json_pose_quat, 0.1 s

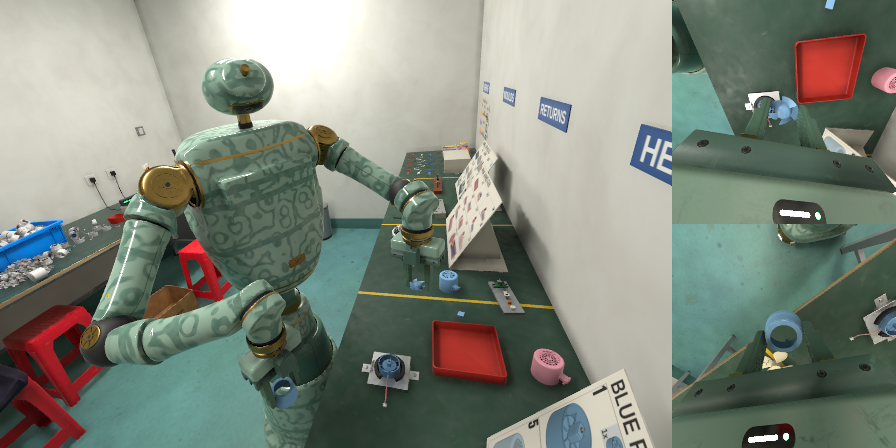R 391 -253 137, -1 0 -100, -7 100 0, 50. L 479 106 210, 1 -1 -100, 99 17 1, 37. Base. Camera 802 -419 669, -68 61 -42, 71 70 -13
{"right": {"position": [0.391, -0.253, 0.137], "rotation": [0.005, 0.035, -0.999, -0.002], "gripper": 0.050}, "left": {"position": [0.479, 0.106, 0.210], "rotation": [0.005, 0.646, 0.764, -0.001], "gripper": 0.037}, "base": [0.000, 0.000, 0.000]}

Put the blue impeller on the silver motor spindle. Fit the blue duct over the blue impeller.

{"right": {"position": [0.391, -0.252, 0.138], "rotation": [0.005, 0.035, -0.999, 0.000], "gripper": 0.049}, "left": {"position": [0.478, 0.108, 0.210], "rotation": [0.007, 0.646, 0.764, -0.002], "gripper": 0.035}, "base": [0.001, -0.004, -0.011]}
